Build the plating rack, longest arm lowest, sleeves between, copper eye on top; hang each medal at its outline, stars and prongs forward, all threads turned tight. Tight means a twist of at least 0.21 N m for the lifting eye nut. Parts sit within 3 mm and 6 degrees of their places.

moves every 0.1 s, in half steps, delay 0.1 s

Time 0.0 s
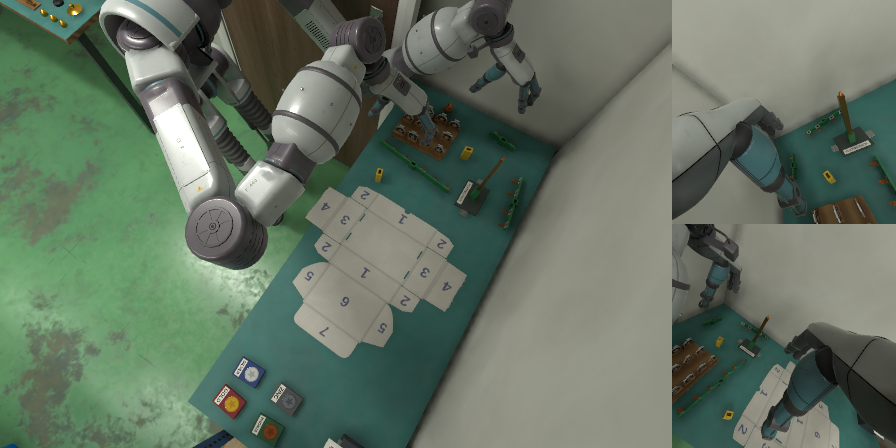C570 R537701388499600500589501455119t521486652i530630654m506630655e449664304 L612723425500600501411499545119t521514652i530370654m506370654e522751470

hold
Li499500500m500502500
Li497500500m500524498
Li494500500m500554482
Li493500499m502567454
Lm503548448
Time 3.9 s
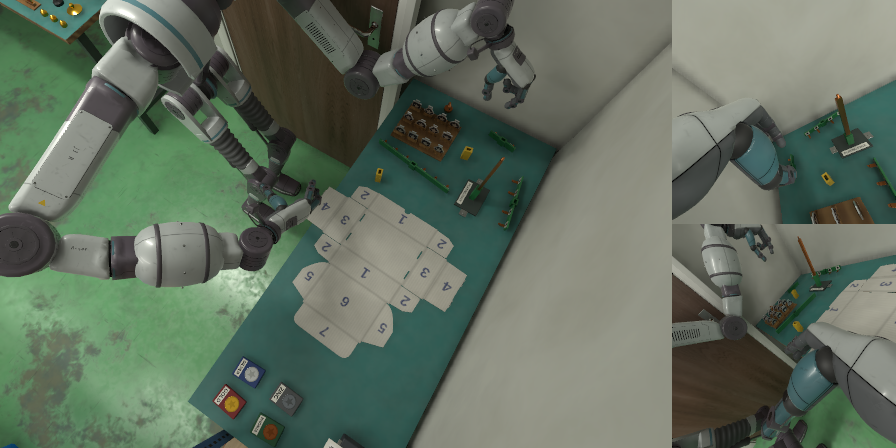C570 R463751369477544587596525513119t521486652i530630654m506630655e350671302 L612723422500600500411499546023t522473654i522412655m508446593e522751467

B506483485
B508480483
B509477480
B510474478
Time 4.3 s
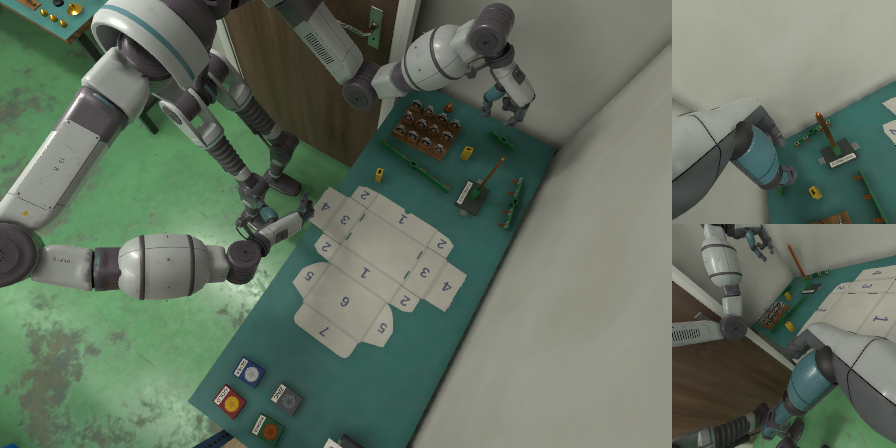C570 R458751360481544588597525509119t521486652i530630654m506630655e343671297 L609723406500600500413500549023t522473654i522412655m508446593e521751455

B510472476
B511469474
B512467472
B513465470
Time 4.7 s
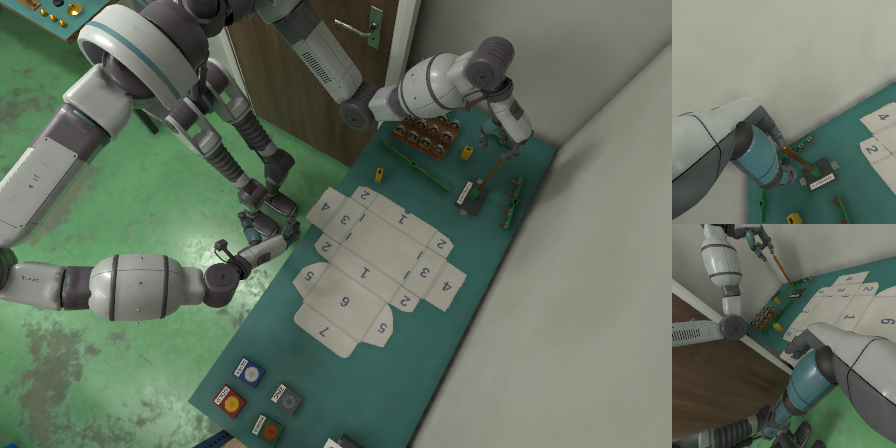C570 R448751344487544589597525502119t521486652i530630654m506630655e329671290 L602723380500600501417499555023t522473654i522412655m508446593e518751435

B514464469
B514463468
B514461467
B514460466
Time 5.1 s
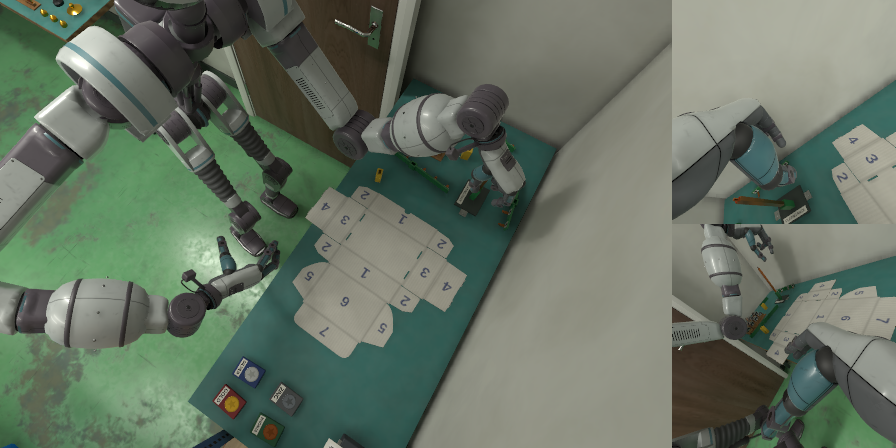C570 R435751325495544590597525493119t521486652i530630654m506630655e311671281 L592723346500600501422499563023t522473654i522412655m508446593e513751409

B515459466
B515459465
B515459465
B515460465
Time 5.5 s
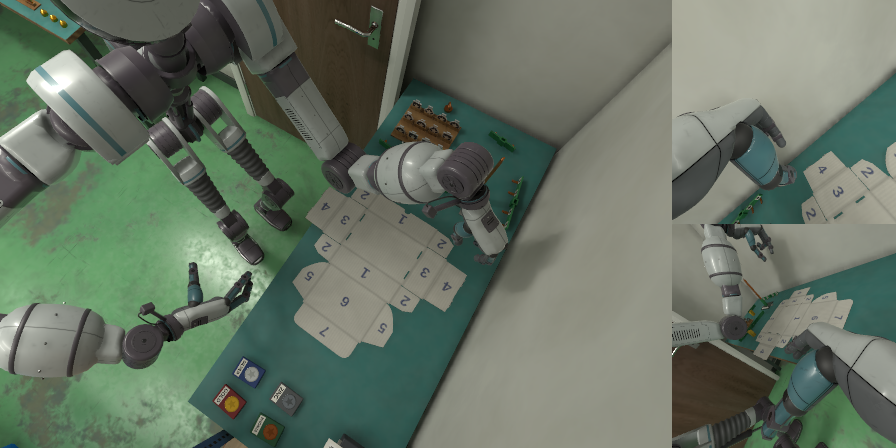C570 R418751305504544590596525483119t521486652i530630654m506630655e291671274 L576723310500600501429499570023t522473654i522412655m508446593e504751381

B515460466
B514461467
B514462468
B513463468
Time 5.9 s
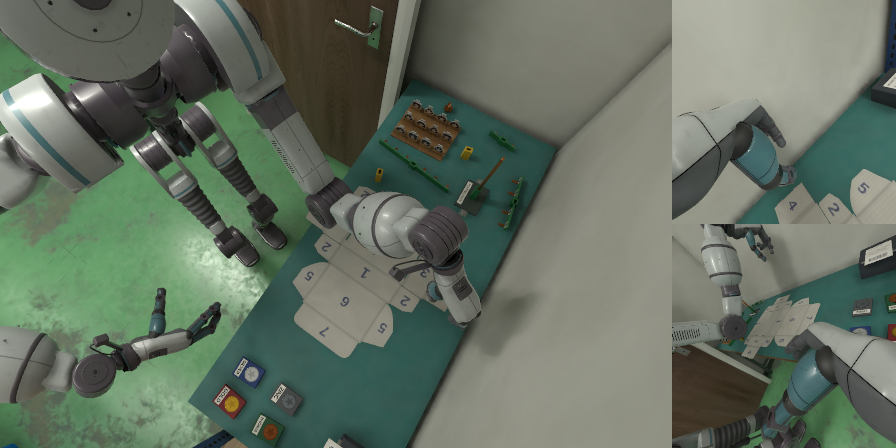C570 R399751287513544589593525474119t521486652i530630654m506630655e269671269 L557723276500600501436499577023t522473654i522412655m508446593e492751354

B513464469
B512466471
B512469474
R501500502 B511471476
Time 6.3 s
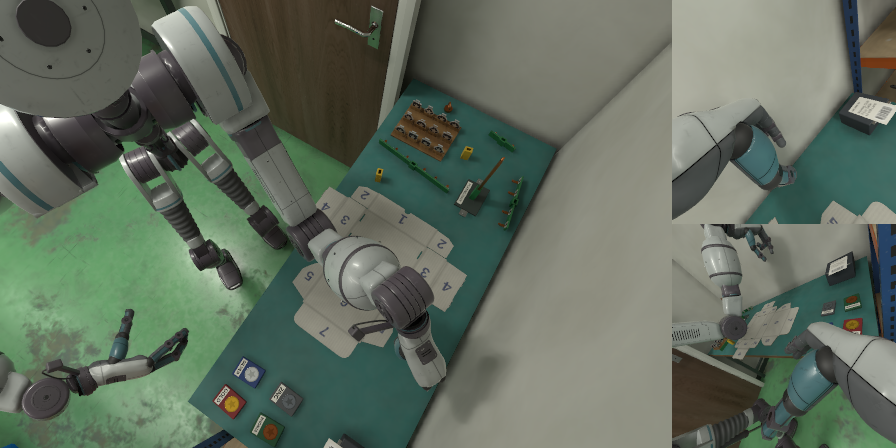C570 R380751272521544587591525465119t521486652i530630654m506630655e250671267 L536723247500600501444499583023t522473654i522412655m508446593e480751331

B510474477
B509476479
B508479482
B507482485
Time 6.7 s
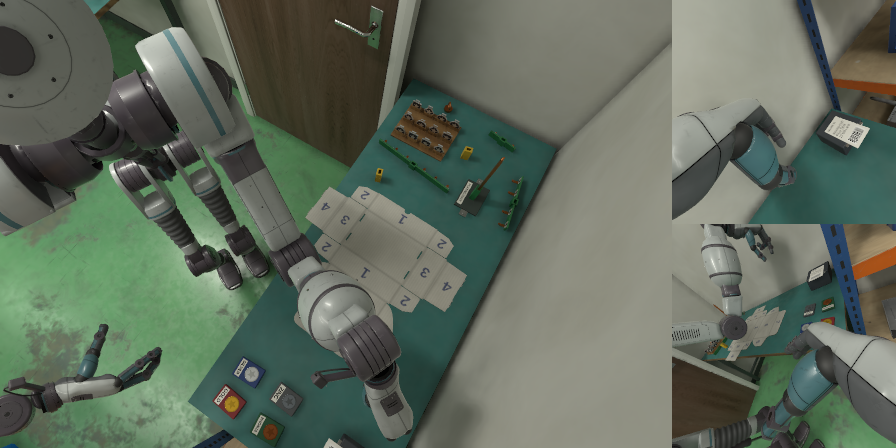C570 R366751262527544586588525459119t521486652i530630654m506630655e235671266 L520723227500600501449499586023t522473654i522412655m508446593e469751314

B506485487
B505488490
B503492493
B502495496
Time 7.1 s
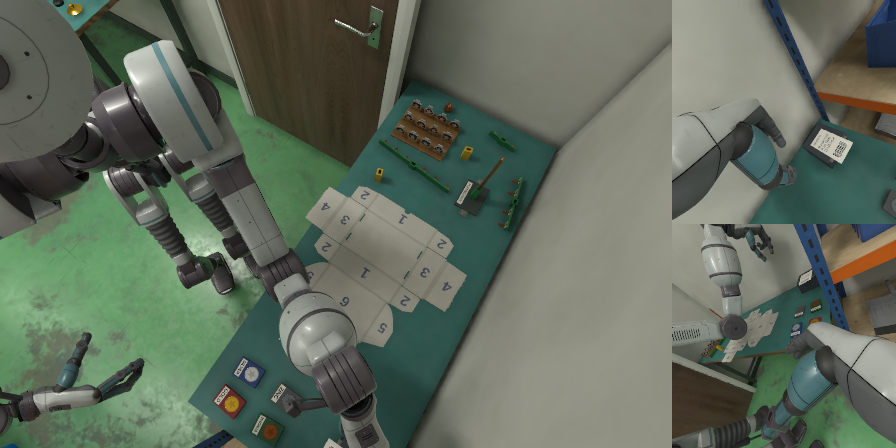C570 R357751257531544585586525456119t521486652i530630654m506630655e226671266 L509723216500600501453499588023t522473654i522412655m508446593e462751305

hold
hold
hold
hold
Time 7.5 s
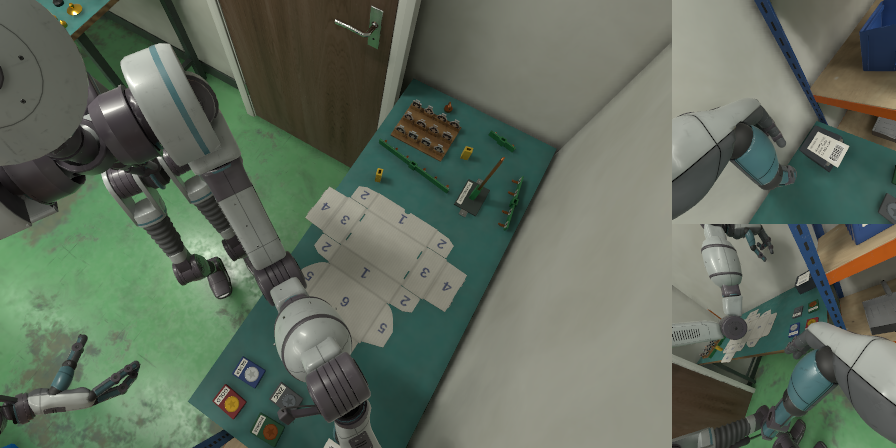C570 R355751256531544584586525455119t521486652i530630654m506630655e225671266 L507723214500600501453499589023t522473654i522412655m508446593e461751303

hold
L499500503t500497500i500501500
L504504514500502500500i500502500e522506520
L512508530498504501500t500493499i501507499m500500499e545514543
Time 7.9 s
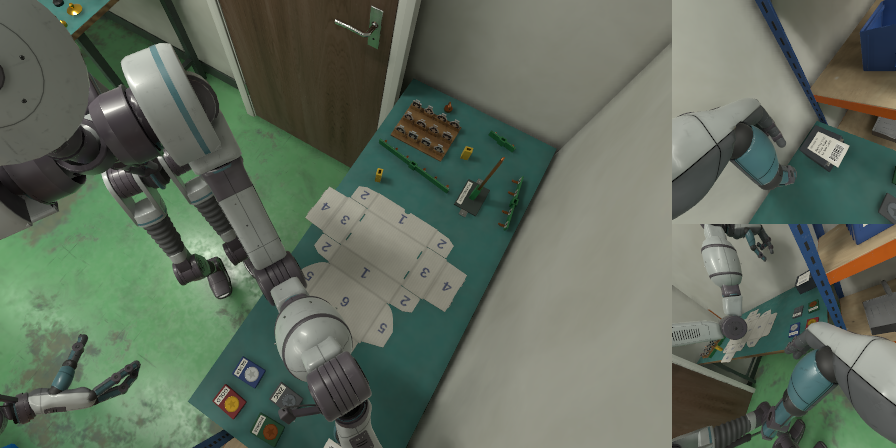C570 R355751256531544584586525455119t521486652i530630654m506630655e225671266 L508723214500600501453499589023t522472654i522412655m508446593e461751303

L522516555499506503500t499498500i500502500m500499500e573520572
L528520575498508504500t500499500i500501500e591522601
L534526592498510504500t500501500m500500501e595522622
L536528603499514506500e567526616
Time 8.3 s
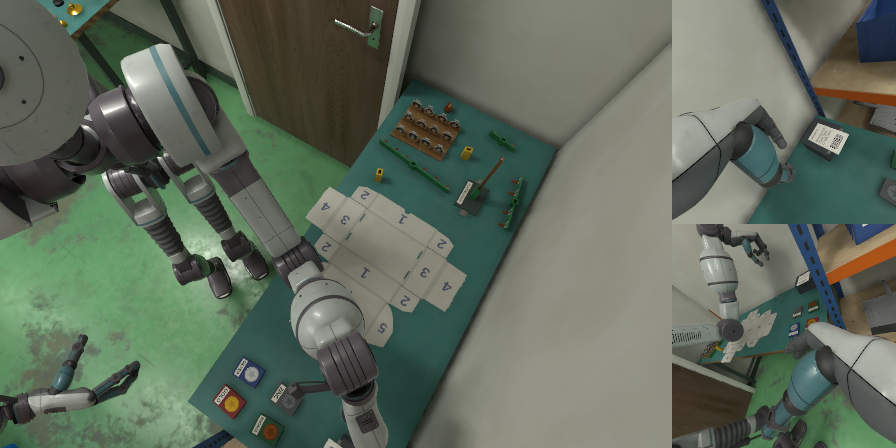C570 R355751256531544584586525455119t521486652i530630654m506630655e225671266 L511726224500600500457500590017t521468653i523416655m508445593e474755317

L536530607499514506500
L535530605499514506500
L537530604499512506500e541516618
L538530606499512506500e570498654
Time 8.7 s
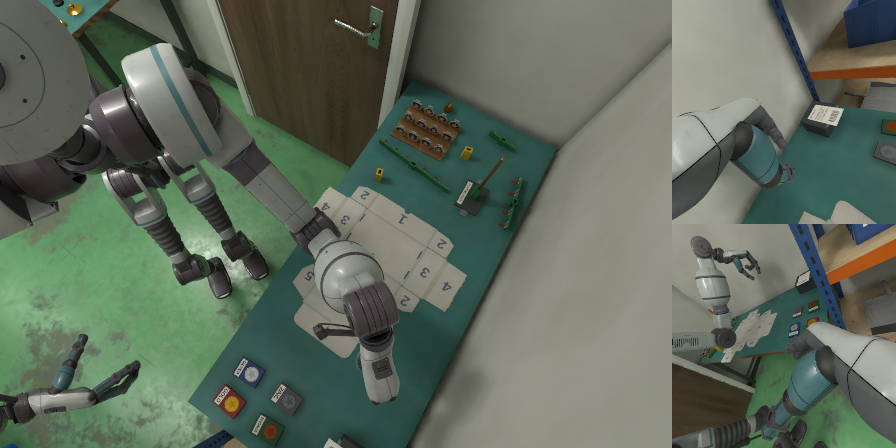C570 R355751256531544584586525455119t521486652i530630654m506630655e225671266 L518732246497600498466500594017t521468653i523416655m508446593e483761340

L540528610499512506500e574484668
L537530609499514506500e540490644
L536528607499514506500
L534530604499514506500
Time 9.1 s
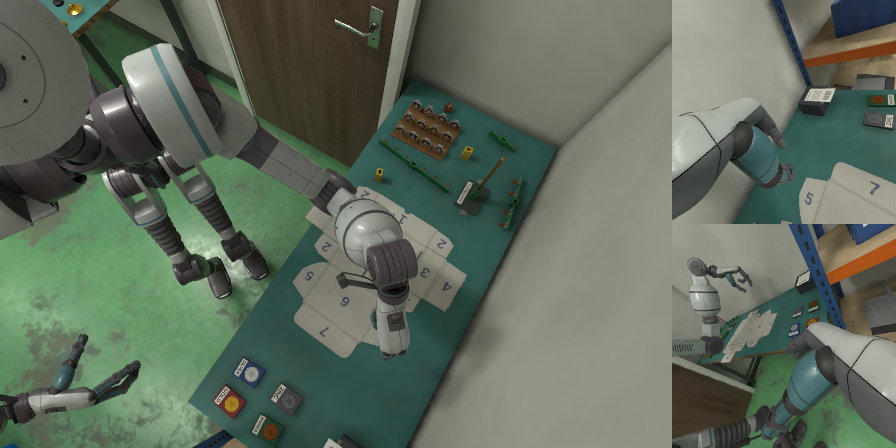C570 R356751257531544584586525455119t521486652i530630654m506630655e225671266 L525738268494600498475501597017t521468653i523416655m508446593e495760372

L536530603499512506500
L537530604499512506500
L538530606500512504500e476506576
L538530606499512503500e479500576
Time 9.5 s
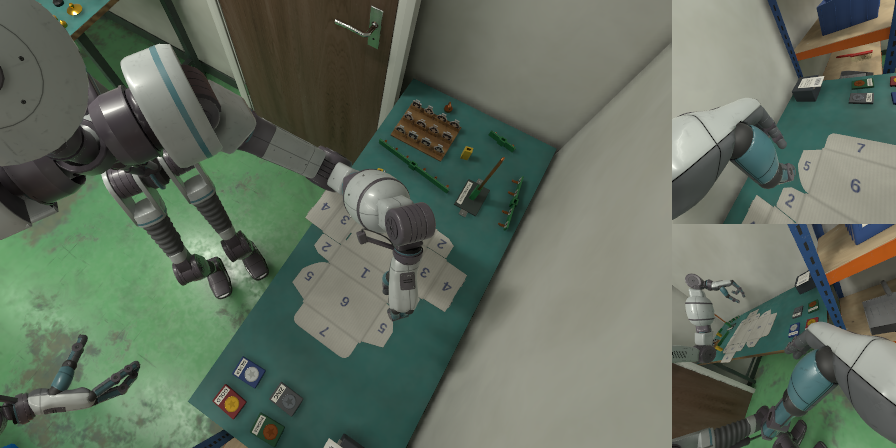C570 R355751256531544584586524455119t521486652i530630654m506630655e225671266 L532744290490599496484502599017t521468653i523416655m508446593e491762392

L535530605500514504500e492480601
L535530605500514504500e494474600
L537528604500514504500
L536532603500514504500
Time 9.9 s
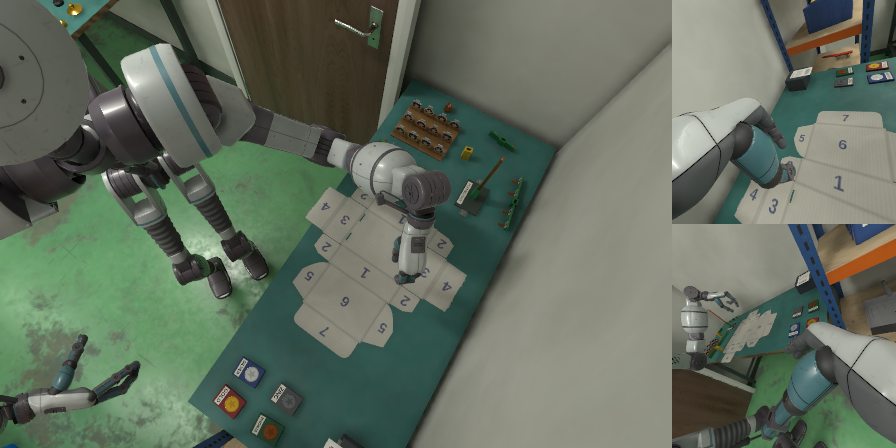C570 R355751256531544584586524455119t521486652i530630654m506630655e225671266 L539750313488599496494503600017t521468653i523416655m508446593e488759411

L537532602501516506500e498466581
L537532602503518508500e506458578
L540530602504518507500e512448577
L539530601504520507500e514444571
